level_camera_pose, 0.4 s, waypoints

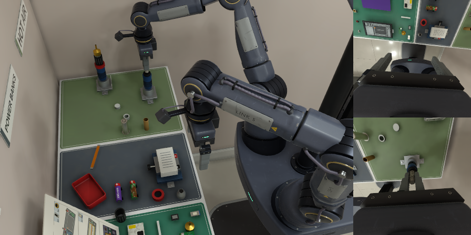R -121 901 1063, 0 100 0, -21 0 98, 14. L 51 724 541, 0 100 0, -21 0 98, 110. Base. Camera 1059, 0 75 66, 100 0 0
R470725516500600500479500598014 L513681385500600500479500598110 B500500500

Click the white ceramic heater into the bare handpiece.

R470729516500600500479500598000
